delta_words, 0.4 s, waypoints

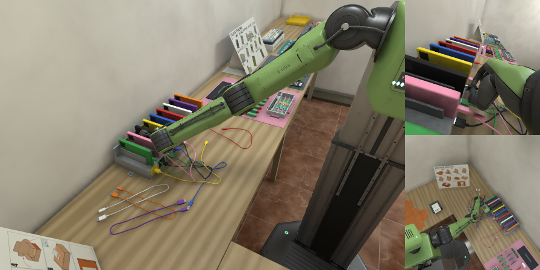R -144 705 810, -22 92 33, 53 -17 83, 0, tips 16 36 107, 19 54 109, 7 46 63, -10 43 56. Base. Camera 789, -2 63 78, 100 2 0

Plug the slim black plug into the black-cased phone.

R right 2 near 2 tipaway 0t504520487i504481485m500500500r500500500
